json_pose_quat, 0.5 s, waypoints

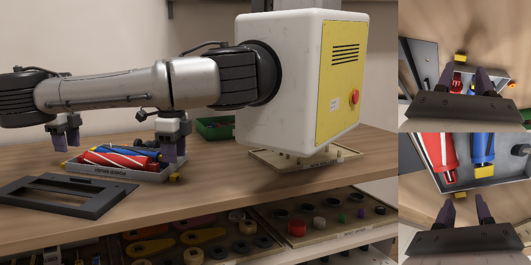R 267 163 66, 0 0 -100, 36 -93 0, 43. L 582 290 66, 0 -1 -100, 37 -93 1, 43. Base. Camera -334 731 352, 64 -72 -27, -75 -66 -3
{"right": {"position": [0.267, 0.163, 0.066], "rotation": [0.000, 0.983, 0.182, -0.002], "gripper": 0.043}, "left": {"position": [0.582, 0.290, 0.066], "rotation": [0.004, 0.982, 0.188, 0.001], "gripper": 0.043}, "base": [0.000, 0.000, 0.000]}

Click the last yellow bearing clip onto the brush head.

{"right": {"position": [0.253, 0.168, 0.061]}, "left": {"position": [0.591, 0.305, 0.061], "rotation": [0.003, 0.982, 0.188, 0.002]}}
